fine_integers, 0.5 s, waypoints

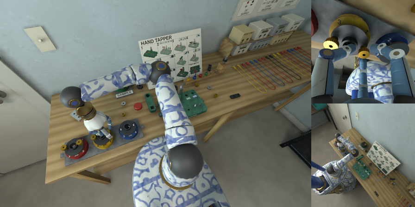R 325 249 80, -14 -12 -98, -14 -98 14, 36, tips 0 -26 147, 22 13 147, -22 13 146. Base. Head -22 55. Camera 7 124 676, 53 -21 -82, -37 -93 0
32534,24949,7973,29903,-2253,-2034,3582,0,-2631,14674,2230,1326,14701,-2197,1290,14640,0,0,0,-3823,9595

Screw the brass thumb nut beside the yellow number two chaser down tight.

32547,25035,8341,31348,-2496,20,3587,0,-2604,14683,2235,1316,14720,-2236,1292,14644,4,6,-1,-3823,9595
